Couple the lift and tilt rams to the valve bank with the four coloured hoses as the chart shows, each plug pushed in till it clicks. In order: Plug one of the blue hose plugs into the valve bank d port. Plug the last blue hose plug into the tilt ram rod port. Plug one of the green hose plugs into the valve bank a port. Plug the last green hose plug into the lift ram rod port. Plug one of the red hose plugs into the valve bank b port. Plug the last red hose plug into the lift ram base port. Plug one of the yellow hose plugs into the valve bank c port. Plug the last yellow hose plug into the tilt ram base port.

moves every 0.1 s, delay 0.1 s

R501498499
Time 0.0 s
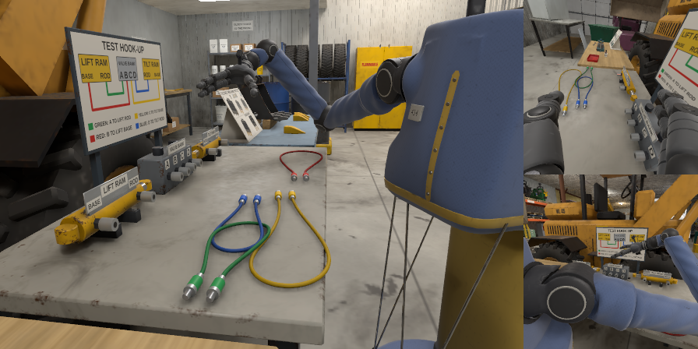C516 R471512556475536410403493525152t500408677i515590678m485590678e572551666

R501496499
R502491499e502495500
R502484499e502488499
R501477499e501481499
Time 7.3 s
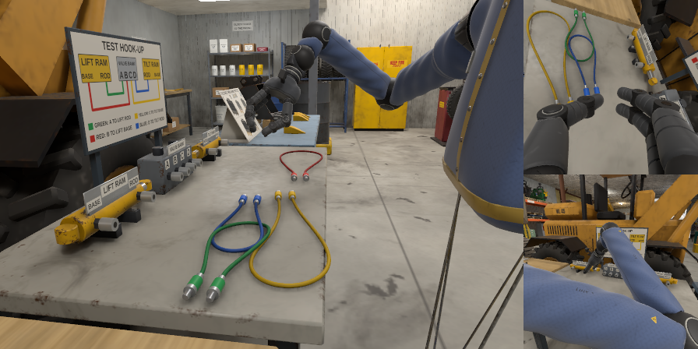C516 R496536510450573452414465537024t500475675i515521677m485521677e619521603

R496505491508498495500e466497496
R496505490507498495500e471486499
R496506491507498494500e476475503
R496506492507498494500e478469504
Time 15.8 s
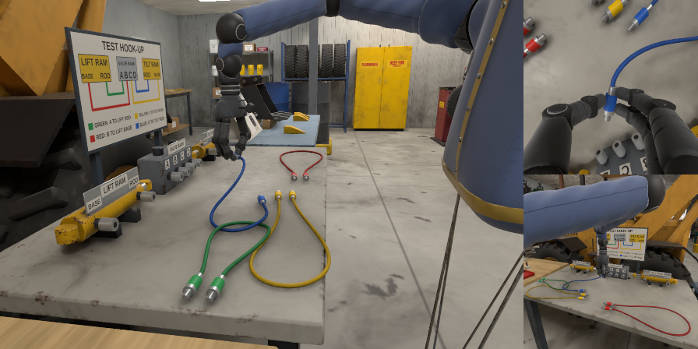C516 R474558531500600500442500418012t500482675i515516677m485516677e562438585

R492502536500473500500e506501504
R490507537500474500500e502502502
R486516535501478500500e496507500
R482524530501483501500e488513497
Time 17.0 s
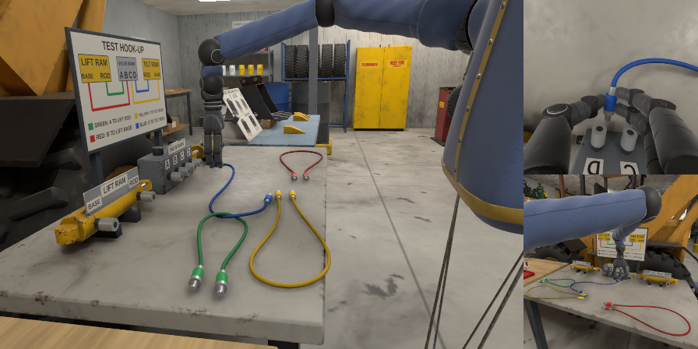C516 R457571558500600500491500400012t500482675i515516677m485516677e556447584

hold
R500498499500499500500
R499498501
R498498503500499500500
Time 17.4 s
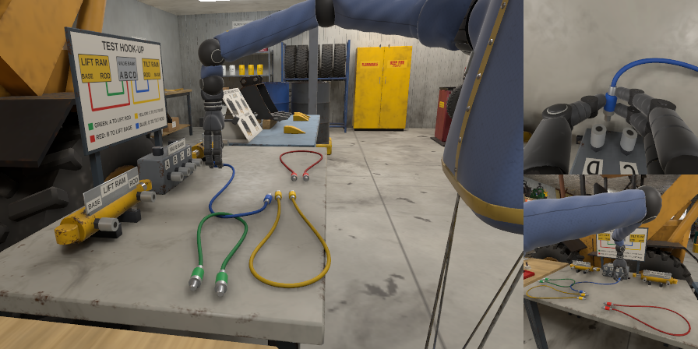C516 R457572558500600500492500400012t500482675i515516677m485516677e556447584

R497498504500499500500
R497497503500499500500
R498497503
R498498503500498500500
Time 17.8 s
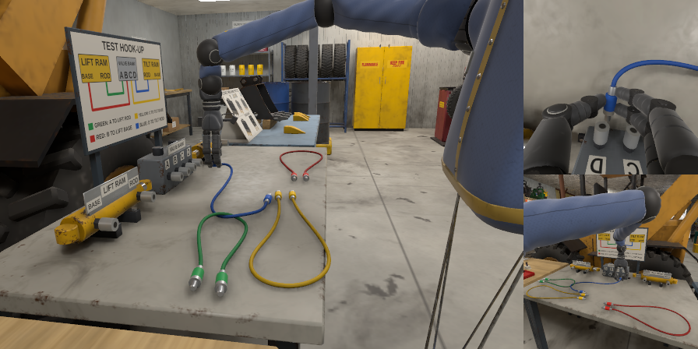C516 R456571560500600500493500400012t500482675i515516677m485516677e555447583

R497498503
R496498502
R496498501
R497498500
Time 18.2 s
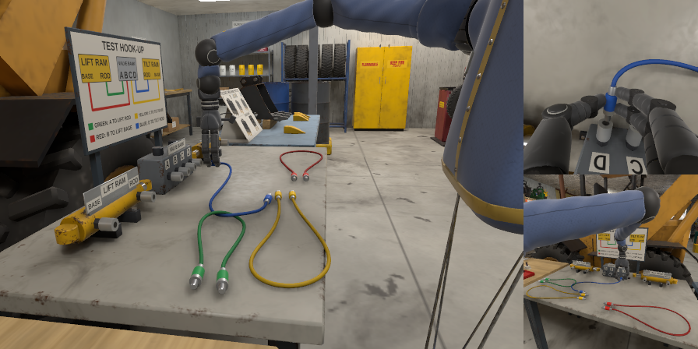C516 R454571562500600500495500400012t500482675i515516677m485516677e554447583

R496498500
R496498500
R496498500
R496498499
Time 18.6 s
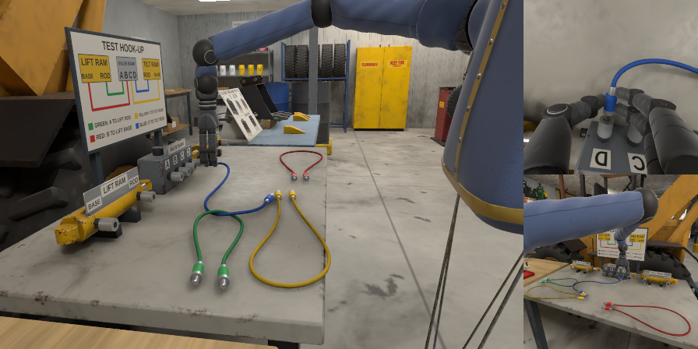C516 R452571562500600500495500400012t500482676i515516677m485516677e552448581

R496498499
hold
R497498499
hold
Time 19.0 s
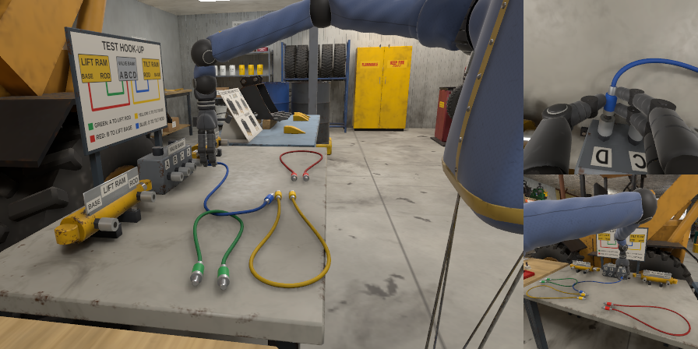C516 R451571562501600500495500400012t500482675i515516677m485516677e551448581

hold
hold
R497498499
R494498500
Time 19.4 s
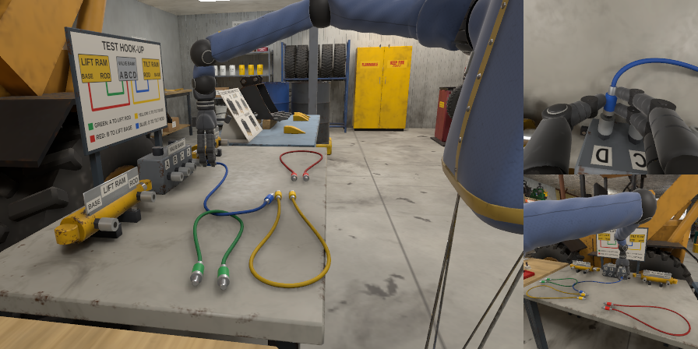C516 R451571563500600500495500400012t500482675i515516677m485516677e551448581

R492498500
R491498500
R490498500
R491498500
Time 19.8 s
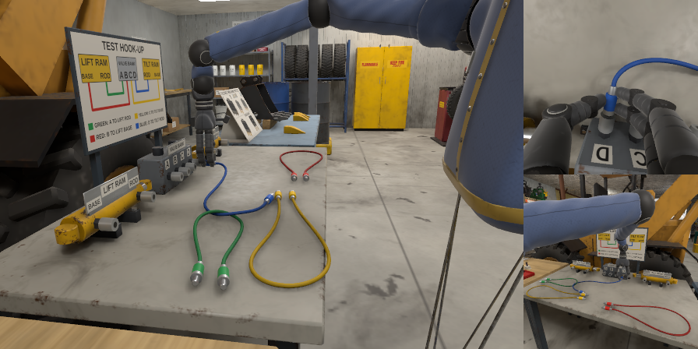C516 R449571563501600500495500400012t500482675i515516677m485516677e550448580

hold
hold
R497499499
R501499499
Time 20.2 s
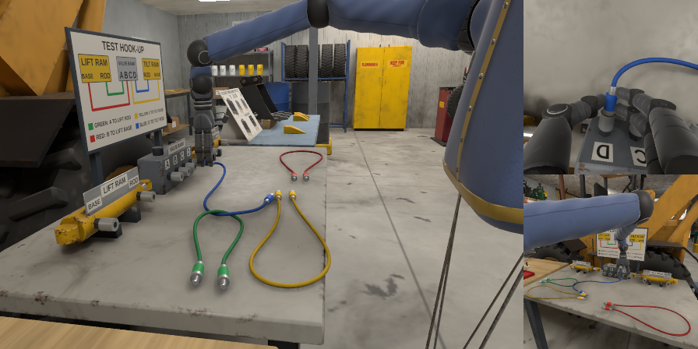C516 R449571563501600500495500400012t500482675i515517677m485516677e549449579

R503498498
R504498498
R504498498
hold
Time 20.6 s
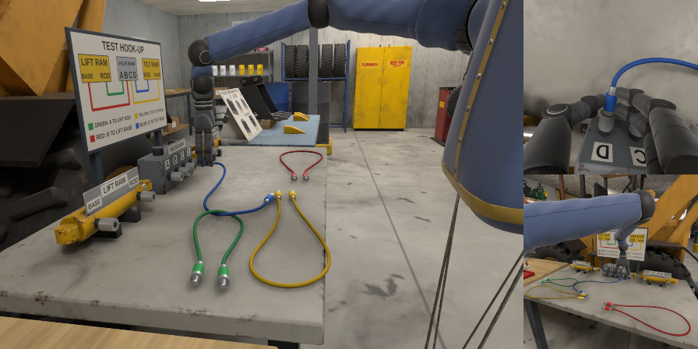C516 R449571563500600500495500400012t500481676i515516677m485516677e550448580

hold
R502499498t500518493i500486495m500486495
Rt500499500i500499500m500499500
R502498499t500499500i500501500m500501500
R502497499t500498500i500503500m500503500
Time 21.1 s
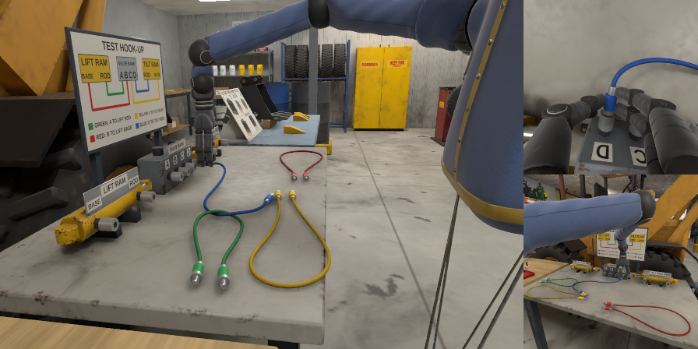C516 R449571563500600500495500400015t500480676i515517678m485517678e551448580

R503489499t500497499i500503499m500503499
R506479497501499500500i500503500m500503500e504489500
R513468488503497504500t500498500i500504500m500503500e517483507
R520464478505495508500t500499501m500503501
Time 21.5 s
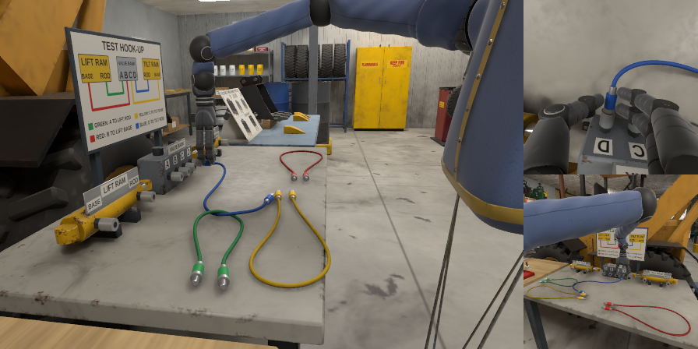C516 R450567563500600500495500400020t500477675i515520677m485520677e552445581

R527472470508490513500t500499501i500503500e542499525
R529484465510485517500m500502500e546520531
R529492463513482519500t500499500e541523527
R527497462514479518500m500501500
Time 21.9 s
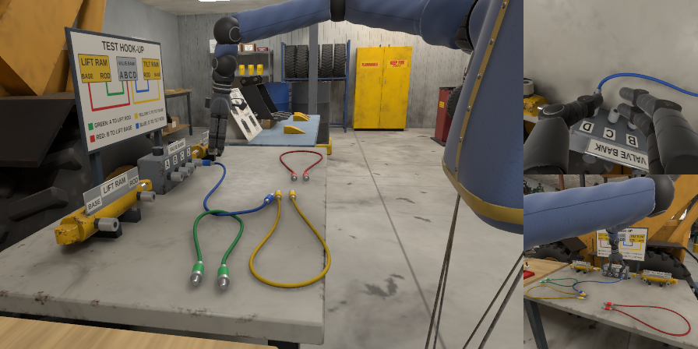C516 R462555549476596512512515402025t500476676i515524678m485523678e573446593

R530499457515475514500
R533499453515473509500
R535500451512472500500e500496499
R534500451509472491500e489490493
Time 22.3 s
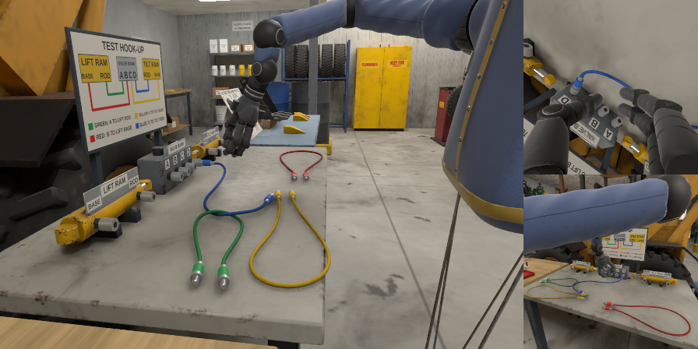C516 R473555533453586519538539416026t500475676i515524678m485524678e578447596

R531500453505472484500e484487489
R527501457502474478500e479477484
R525503460499476476500e475480481
R525506460497477475500e472488481
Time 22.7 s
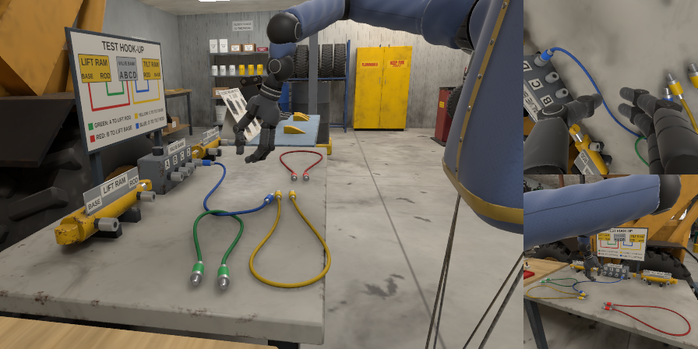C516 R489556512469595509579531447026t500475676i515524678m485524678e567437587

R525514462496481477500
R523521465496487481500
R518522472497493487500
R512518482
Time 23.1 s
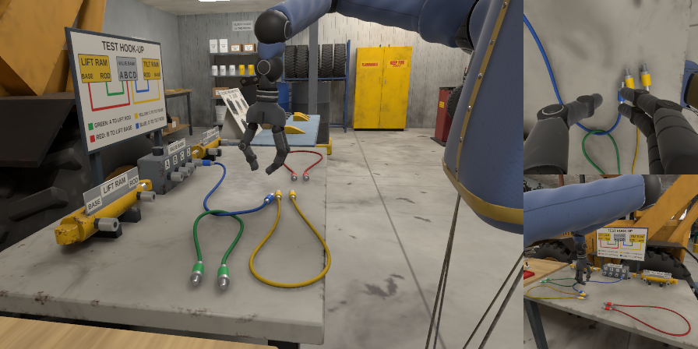C516 R499563498495600502594506468026t500475676i515524678m485524678e556437581

R507510490499499498500
R503503496
hold
hold
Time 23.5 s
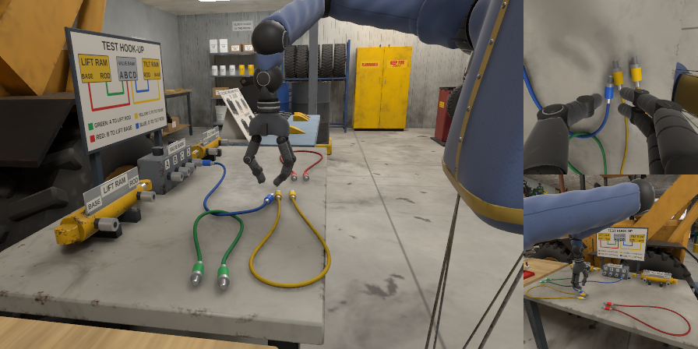C516 R503568493500600500595500470026t500475676i515524678m485524678e551441578

hold
R498501495500501500500t500499500i500501500m500501500
R496503492500502500500
R494506488500505500500
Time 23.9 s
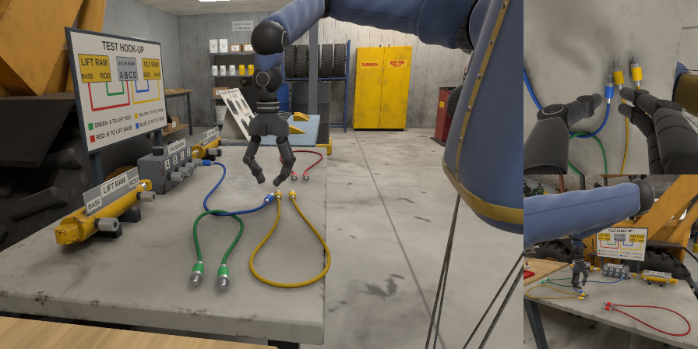C516 R502569492500600500595500470027t500475676i515524678m485524678e550441578

R492509484500508500500e485506491
R492511482500509500500
R492512482500509500500
R494515486500506500500
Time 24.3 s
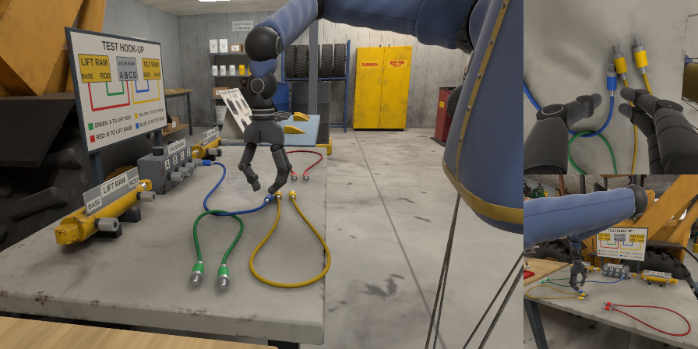C516 R499573486501600500592500460028t500474676i515525678m485525678e543443573

R496518491
R498515495500501501500
R501510498500500501500
R502504502500499501500
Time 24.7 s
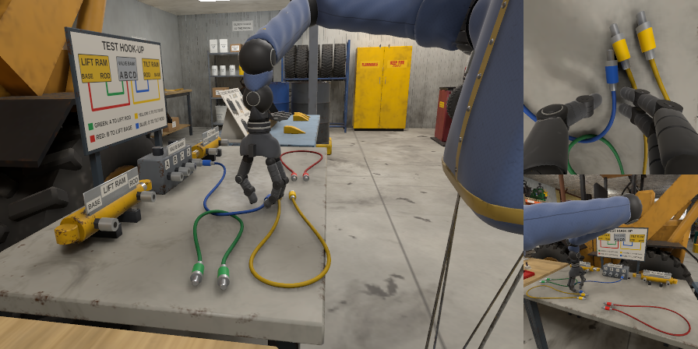C516 R497581482501600500589499455028t500474676i515525678m485525678e538450570

R503501505500497500500
R505499509500495500500e509498507
R507499512500494500500
R507499513500494500500t500499501
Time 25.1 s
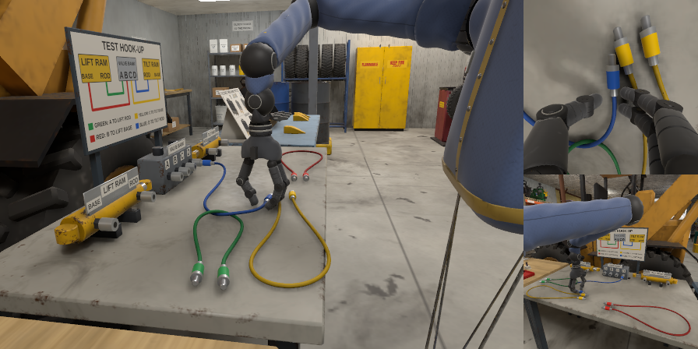C516 R498582485500600500592500460028t500474676i515525678m485525678e541449573

R507499512500494500500
R505499510500495500500t500499501
R504500507500496500500
Rt500499500
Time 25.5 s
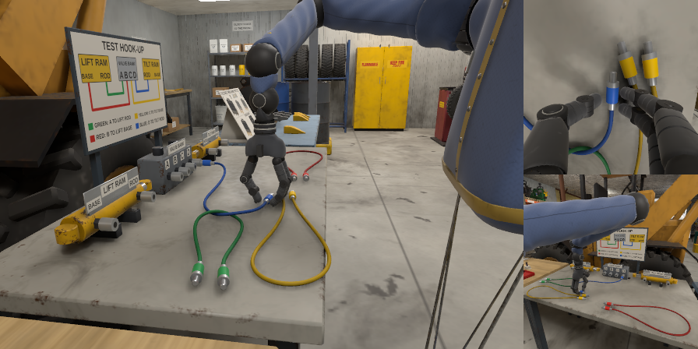C516 R500581491500600499595500468028t500474677i515525678m485525678e545449577

hold
hold
hold
hold
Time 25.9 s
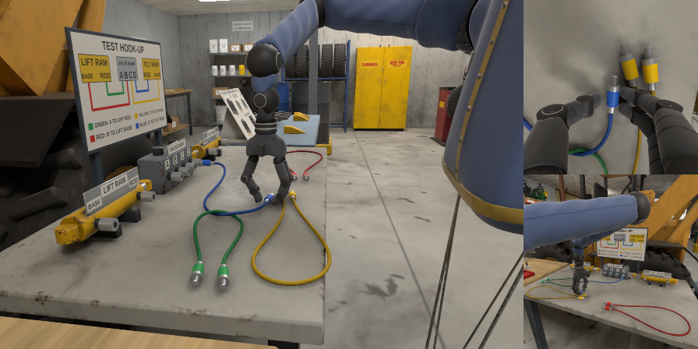C516 R500582491500600500595500469029t500474676i515525678m485525678e546449577

hold
Rt500504500i500496500m500495500
Rt500505500
Ri500496500
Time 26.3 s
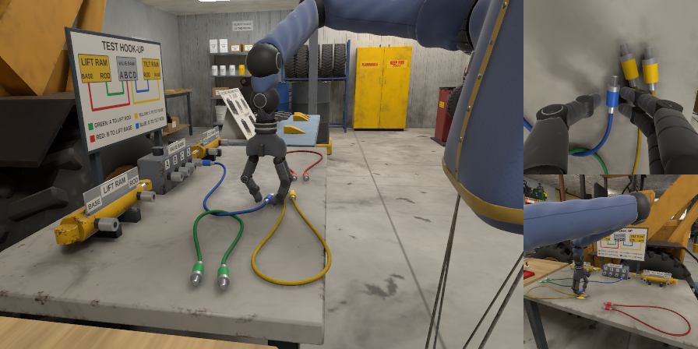C516 R500582491500600500595500469028t500474677i515524678m485524678e546449577

Rt500505500i500496500m500495500
Rt500505500i500496500m500495500
Rt500505500i500495500m500495500
R501500499t500501500i500499500m500499500
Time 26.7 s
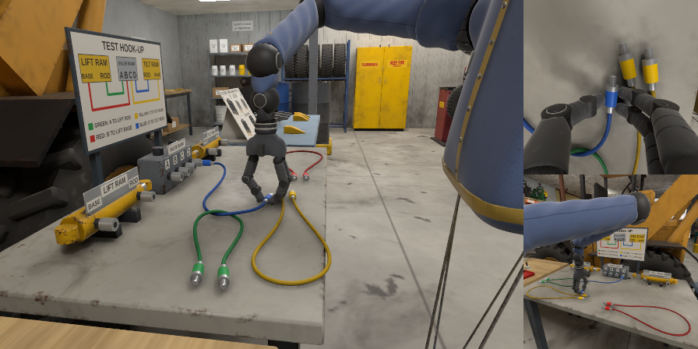C516 R500581491500600500595500469017t500479677i515521678m485518678e546449577

R501500499t500516494i500488496m500488496
Rt500529485i500477490m500477490
Rt500536480i500471487m500471486
hold
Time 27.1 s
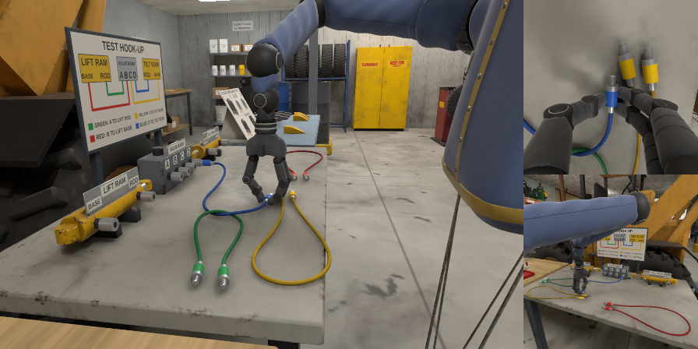C516 R500582491500600500595500468013t500482676i515519678m485516678e546449577

Ri500471487
hold
hold
R500491500501500500500
R500482501
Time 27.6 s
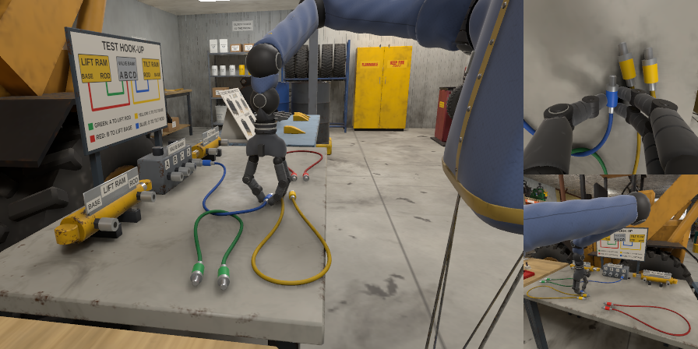C516 R501581491500600500595500468012t500483676i515519678m485516678e546449577

R500471503500499500500e512482504
R498464507500497500500
R496460517500493500500
R494461528500489500500
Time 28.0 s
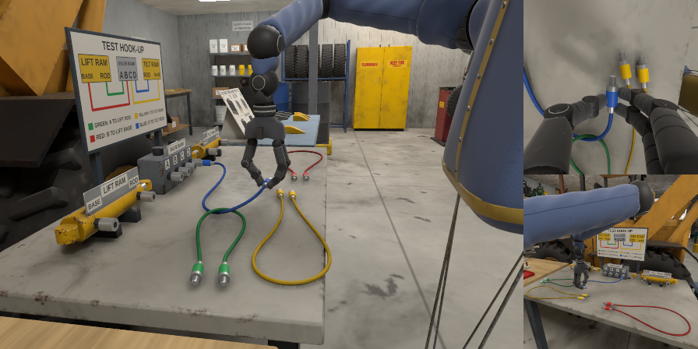C516 R499566496500600500596500473012t500483676i515519678m485516678e553439579

R492471540500485500500e534486517
R490484549501481500500e531493516
R488492553501477500500e529499516
R489497553500475499500e526503515
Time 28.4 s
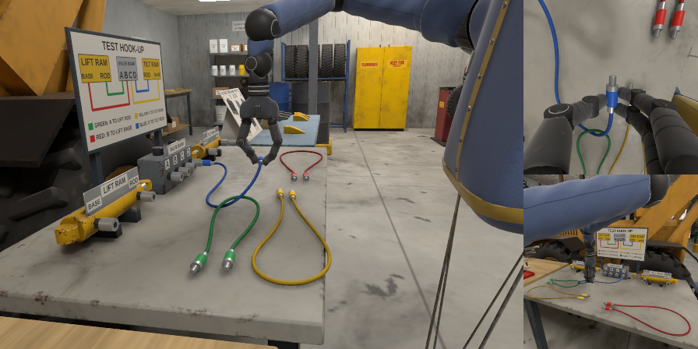C516 R495558514500600500600500497012t500483676i515519678m485516678e564435585

R488498554501474500500e523505513
R489499553501474501500e521503511
R489498553501473501500e519502509
R489498553501474500500e515502507
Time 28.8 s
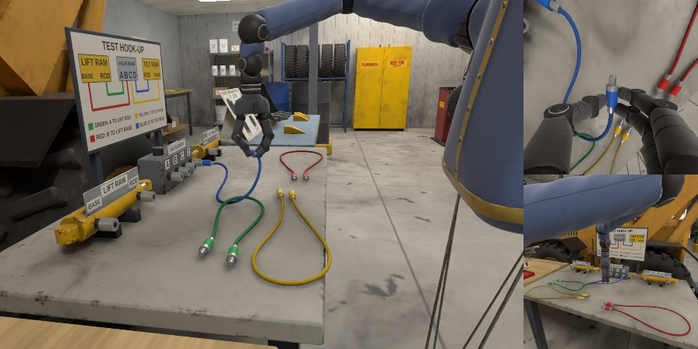C516 R490558538500600500593500536012t500483676i515519678m485516678e575436591

R489499554501474500500e512502506
R489498554501474500500e510501505
R489498554501474501500e507500503
R489498553501474501500e503500501
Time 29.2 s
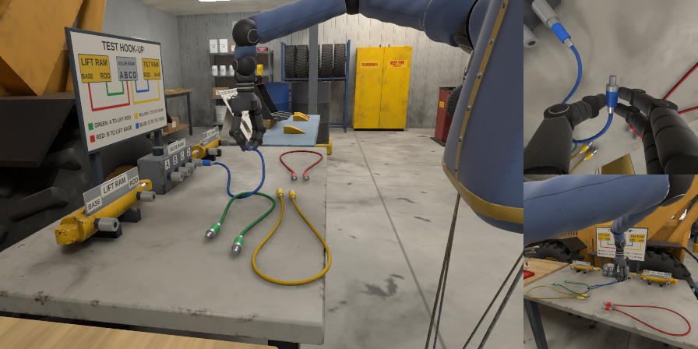C516 R484558562501600500572500569012t500483676i515519678m485516678e581436594

R489498553501474501500e501508503
R489499553501475500500e499515504
R488501553501478500500
R486505551501482500500
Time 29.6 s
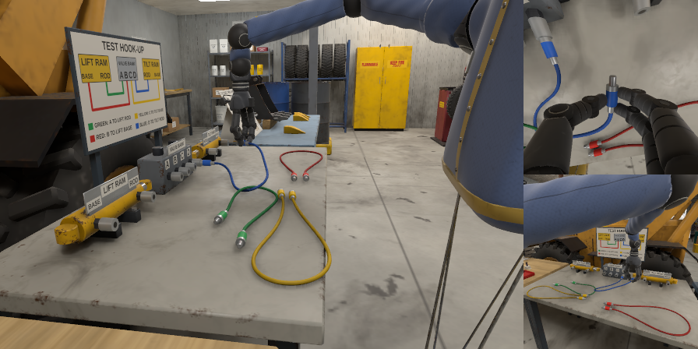C516 R478558589500600499537500593012t500483676i515519678m485516678e582439595

R483513544501487501500
R481521537501491501500
R480524526502495500500e472524494
R478521516e474526494
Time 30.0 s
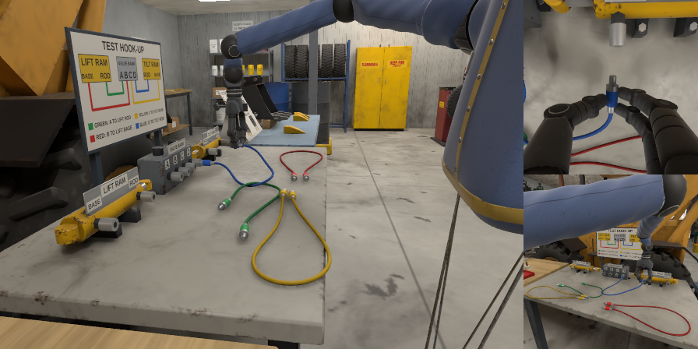C516 R471565605501600499524501597012t500483676i515519678m485516678e575442593

R481513507
R485504502501500501500
R492499500
hold
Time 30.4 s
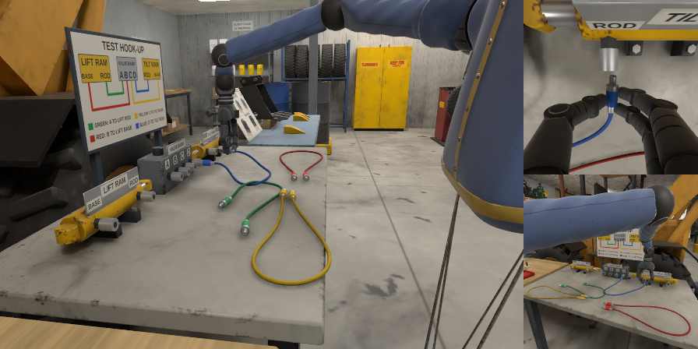C516 R463571609501600500523500597011t500483676i515519678m485516678e565449590

hold
R500498498501499501500
R498499497500497500500
R497499496500495500500
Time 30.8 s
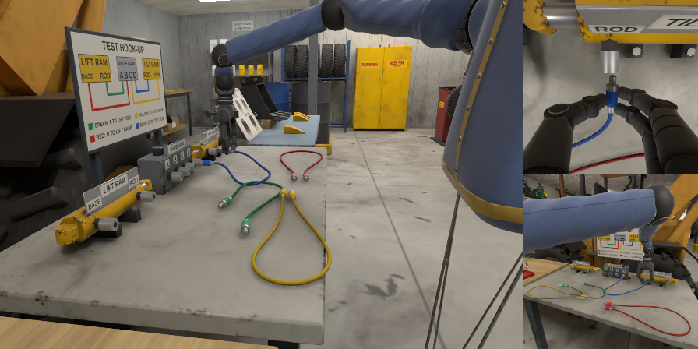C516 R462571609500600501522499598011t500483676i515519678m485516678e566449590

R496499496500495500500
R496498498
R496498500
R496498500
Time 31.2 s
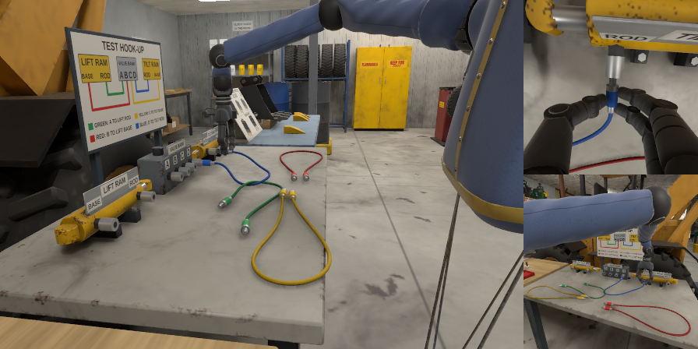C516 R460571609500600500517500599011t500483675i515519678m485516678e563449589

R495498499
R495498499
R495498499
hold
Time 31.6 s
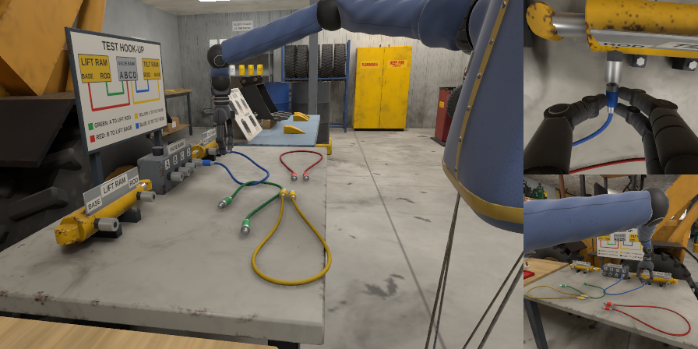C516 R459571609500600500517500599011t500484675i515519678m485516678e561450588

hold
hold
R496498499
R493498499
R491498499
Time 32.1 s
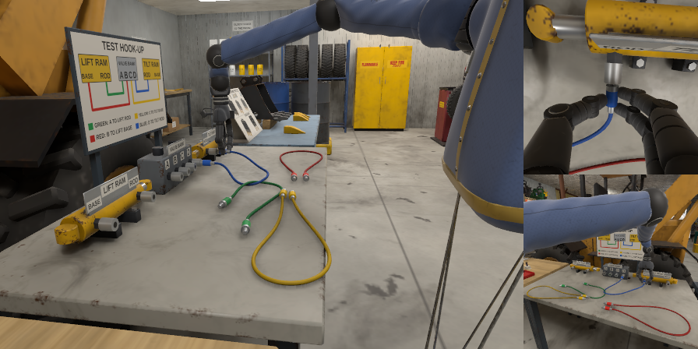C516 R458571609500600500517500599011t500483675i515519678m485516678e560450587

R489498500
R489498500
R491498499
hold
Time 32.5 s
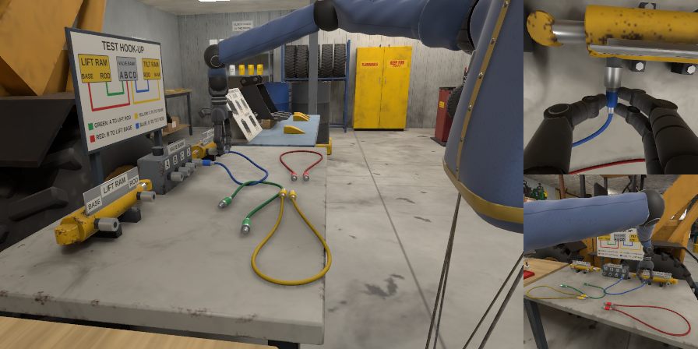C516 R457571609501600500517500598011t500483676i515519678m485516678e558450586

hold
R496498499
R500498498
R503498498
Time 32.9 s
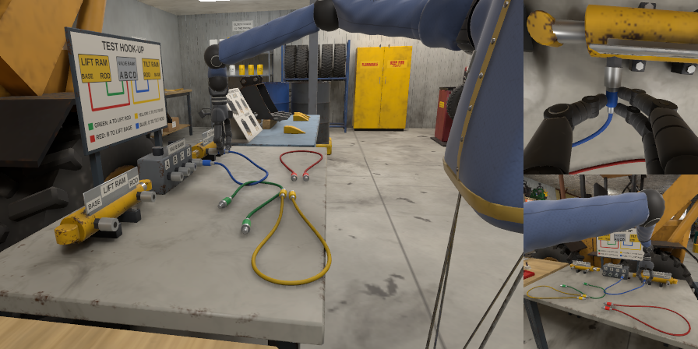C516 R457571609501600500517500598011t500483675i515519678m485516678e558451586

R504498497
R504498497
hold
hold
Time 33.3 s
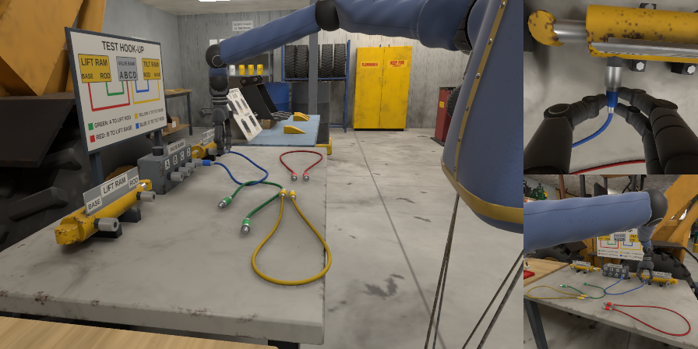C516 R457571609500600501517500599011t500484675i515519678m485516678e560450587

R502498498t500518492i500484494m500485494
Rt500500499i500499500m500499500
R502498499t500499500i500501500m500501500
R503496499t500498500i500503500m500503500
R504489498t500498500i500504500m500504500
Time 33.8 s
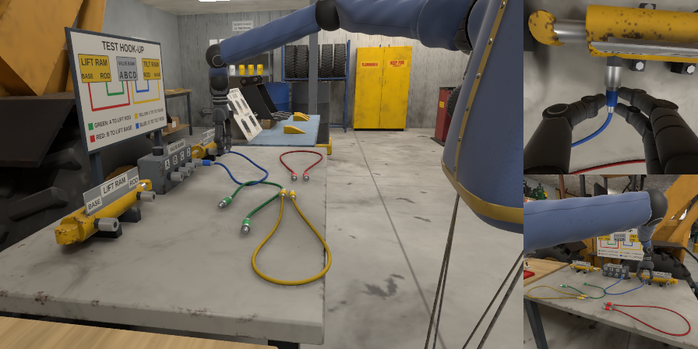C516 R457571609500600500517500599015t500481676i515521679m485517679e561450587

R505480496t500495500i500505500m500507500
R506469486502502502500i500502500m500505500
R508464475504504505500
R510472463506507510500t500498501
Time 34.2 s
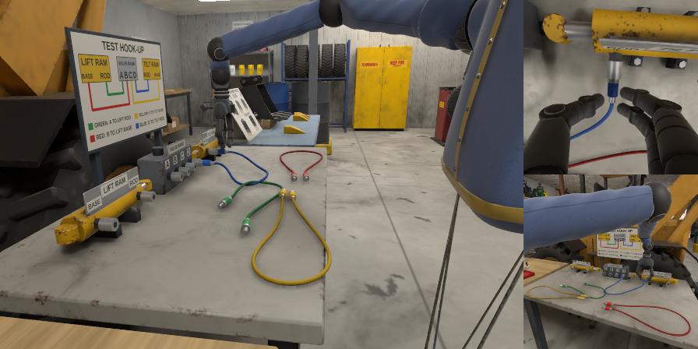C516 R459563607499600501518499598025t500477676i515525679m485523678e565445589

R509484455508510514500e541509521
R508492453509514517500e540528523
R506496453507518521500e536530520
R506499452505520524500e531522515
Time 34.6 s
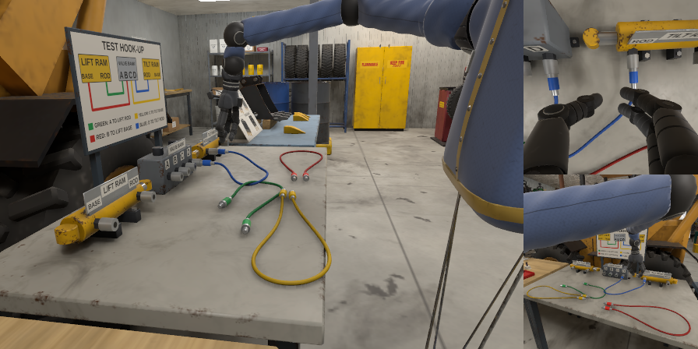C516 R463555587476596517538493592027t500475677i515525679m485524678e587450600

R506499450502520525500e522516510
R507500449497520524500e514516507
R507500447492521523500e505514504
R507501445487522519500e494510500
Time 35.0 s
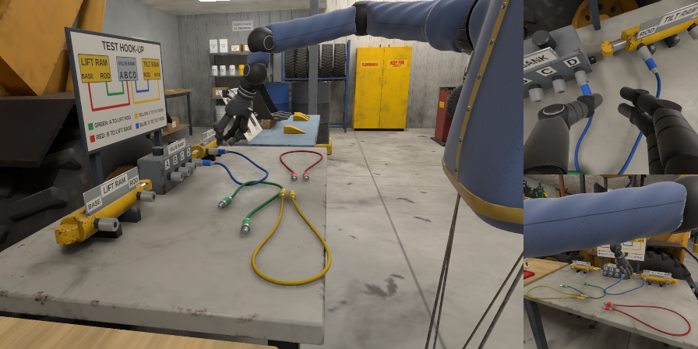C516 R465555566451582529564512576027t500475677i515525679m485524678e591455602

R506500443482522514500e484506496
R505500442478522508500e476501492
R504499445477522501500e471496489
R503498447477522496500e466486484
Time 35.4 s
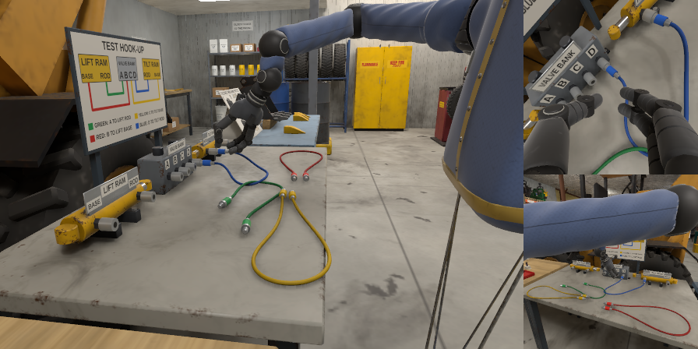C516 R468555544445579525578539548027t500475677i515525679m485524678e584455600

R503498450478522490500e464482481
R503498452479522486500e463484479
R502499452481523483500
R502501451484522482500
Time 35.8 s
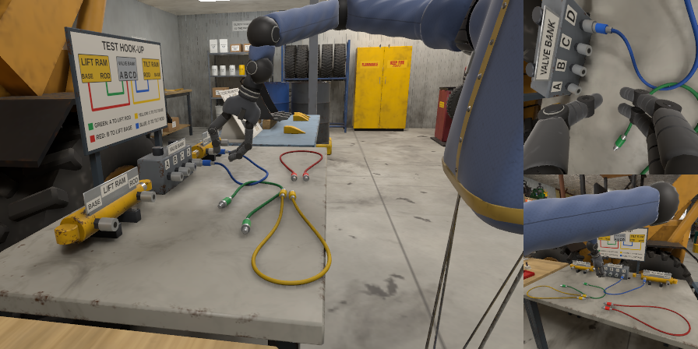C516 R470556520464593512593536500027t500475677i515525679m485524678e563447588

R502507447487520480500
R503512447491517480500e449490461
R502518453494512484500e455481459
R502520462497507490500e466495470
